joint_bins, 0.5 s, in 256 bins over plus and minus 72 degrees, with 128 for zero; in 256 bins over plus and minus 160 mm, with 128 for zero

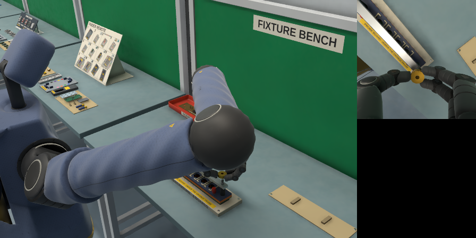R joints 141 52 -126 130 -76 26 -161, 571 -312 116, 0 0 -100, 79 -61 0, 19, tips 0 -22 158, 15 20 160, -15 18 159. Torso joints 465. Base. Camera -37 -1177 927, 41 77 -49, 87 -50 -5

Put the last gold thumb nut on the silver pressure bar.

126 128 128 129 129 126 129 7 128 128 128 128 128 128 128 128 128 128 128 128 128
